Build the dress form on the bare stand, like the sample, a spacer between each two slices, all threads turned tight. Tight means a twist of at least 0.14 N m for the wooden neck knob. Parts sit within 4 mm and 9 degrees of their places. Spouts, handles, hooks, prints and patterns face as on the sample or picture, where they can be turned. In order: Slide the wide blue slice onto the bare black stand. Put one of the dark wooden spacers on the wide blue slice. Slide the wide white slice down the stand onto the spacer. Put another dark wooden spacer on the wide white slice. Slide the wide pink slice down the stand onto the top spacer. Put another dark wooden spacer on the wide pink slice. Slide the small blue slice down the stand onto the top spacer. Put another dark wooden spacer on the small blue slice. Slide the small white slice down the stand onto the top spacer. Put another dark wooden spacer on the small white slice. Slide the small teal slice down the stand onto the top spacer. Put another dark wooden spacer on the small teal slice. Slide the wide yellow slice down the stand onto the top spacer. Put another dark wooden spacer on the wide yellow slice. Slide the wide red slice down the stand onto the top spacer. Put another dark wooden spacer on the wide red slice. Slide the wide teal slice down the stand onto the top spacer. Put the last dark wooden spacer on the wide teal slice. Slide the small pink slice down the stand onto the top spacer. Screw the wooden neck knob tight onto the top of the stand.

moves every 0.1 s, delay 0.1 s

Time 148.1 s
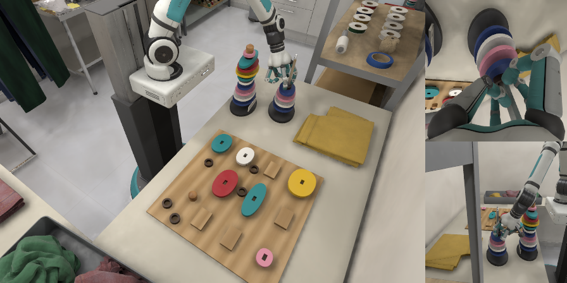C550 R579673482528589464554455429046t500528601i526492608m521520645r476528648l474492608e493543483

Rm510514503r490514501
Rt500499497m510514502r490514500
Rt500498498m508513501r490514499
Rt500498498m508513500r492512498
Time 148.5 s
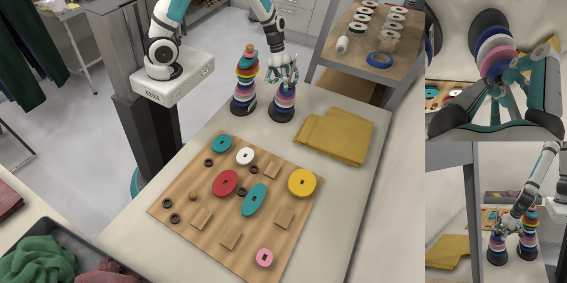C550 R579673482528589464554455429073t500528600i526492608m532535649r463545650l474492608e493543483

Rt500500501m506513499r496508498
R499499500m505512498r499506498
Rm504512498
Rt500501501m503509498r500502499
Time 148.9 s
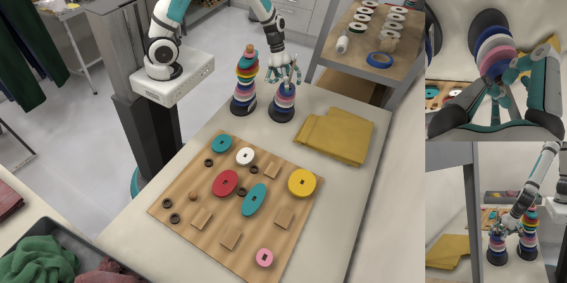C550 R579673482528589464554455429093t500527599i526492608m540550649r456557648l474492608e493543483

Rr500501499
R499498500
R498494501
R497488502
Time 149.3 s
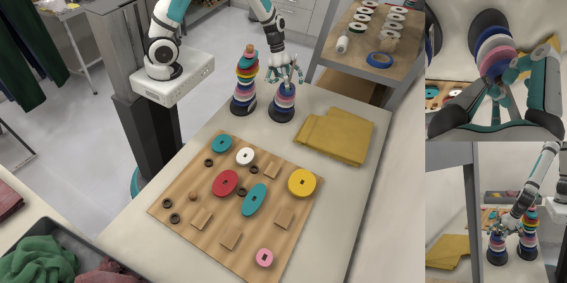C550 R579673482528589464554455429100t500528600i526492608m543559647r457559647l474492608e493543483

R495481504
R494474506
R494464507500502500500
R495456508500504500500
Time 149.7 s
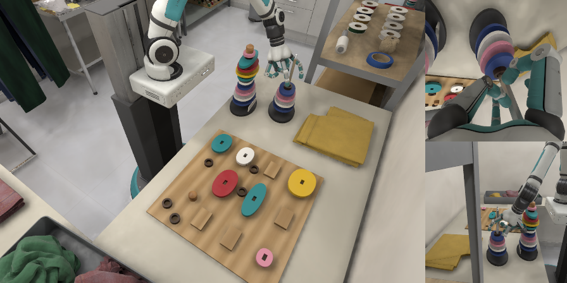C550 R577665484528589464554455429100t500528600i526492608m543559647r457559647l474492608e488540482

R496451507501507501500
R498450502502510501500
R499452491502512502500
R499455480502513502500
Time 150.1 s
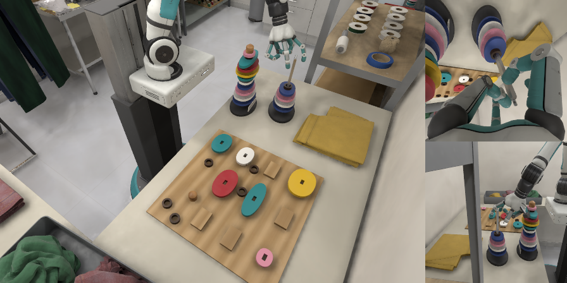C550 R576644486524590463547456423100t500528600i526492608m543559647r457559647l474492608e478536479

R495464468503514501500
R490473459503515501500
R485481455502514502500
R482487454502514501500
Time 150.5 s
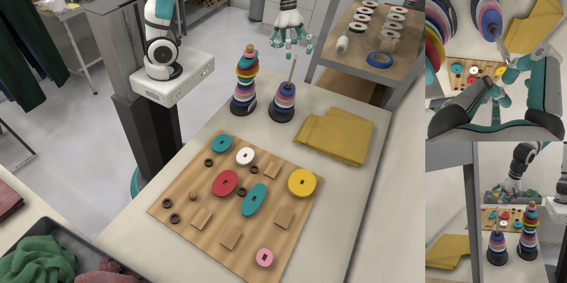C550 R573628473514592464530461413100t500528600i526492608m543559647r457559647l474492608e472534475

R479494454502514501500
R478498454502514501500
R477504454503514500500
R476508455503514500500
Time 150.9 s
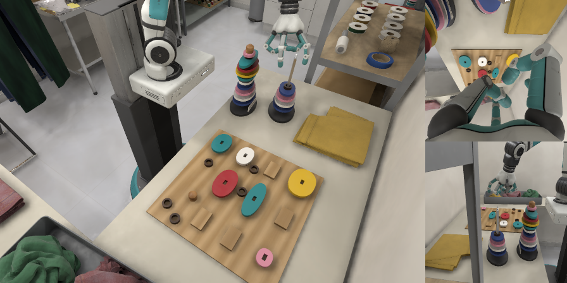C550 R565625453505594465512465407100t500528600i526492608m543559647r457559647l474492608e466533470

R475514458502514501500
R476520461502514500500
R477526464502514500500
R478530467502514500500
